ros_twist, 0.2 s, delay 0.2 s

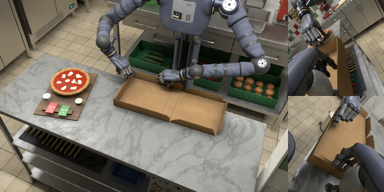R 406 -224 70, 1 1 -100, 2 100 1, 44, tips 15 18 124, 21 76 126, 4 76 125, -12 77 122, -28 79 109. L 353 -4 38, 4 -37 -93, -10 92 -38, 29, tips 15 -16 124, 15 -78 125, 6 -43 74, -10 -40 66, -21 -39 60. Base. Camera 1467 342 1149, -64 -26 -72, -39 92 1

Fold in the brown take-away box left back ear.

right_twist: {linear: {x: 0.000, y: 0.004, z: 0.023}, angular: {x: 0.00, y: 0.00, z: 0.00}}
right_gripper: {position: 0.044}
right_thumb: {thumb_x: 0.000, thumb_y: 0.000, thumb_z: 0.000}
right_index: {index_x: 0.000, index_y: 0.000, index_z: 0.000}
right_middle: {middle_x: 0.000, middle_y: 0.000, middle_z: 0.000}
right_ring: {ring_x: 0.000, ring_y: 0.000, ring_z: 0.000}
right_little: {little_x: 0.000, little_y: 0.000, little_z: 0.000}
left_twist: {linear: {x: 0.021, y: 0.007, z: 0.054}, angular: {x: -0.07, y: -0.03, z: 0.02}}
left_gripper: {position: 0.029}
left_thumb: {thumb_x: 0.000, thumb_y: 0.000, thumb_z: 0.000}
left_index: {index_x: 0.000, index_y: 0.000, index_z: 0.000}
left_middle: {middle_x: 0.000, middle_y: 0.000, middle_z: 0.000}
left_ring: {ring_x: 0.000, ring_y: 0.000, ring_z: 0.000}
left_little: {little_x: 0.000, little_y: 0.000, little_z: 0.000}
cmd_vel: {linear: {x: 0.000, y: 0.000}, angular: {z: 0.00}}
